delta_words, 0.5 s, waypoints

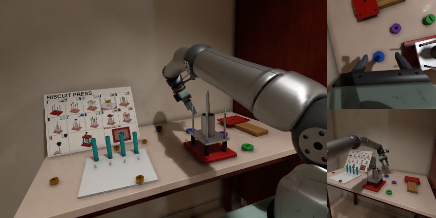R 130 252 957, 45 89 8, 17 0 -99, 80. Base. Camera 387, -1 24 97, 100 6 0

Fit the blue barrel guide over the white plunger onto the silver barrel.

R left 2 down 84 away 17 tipaway 2 ccw 20 tipright 6 B500500500
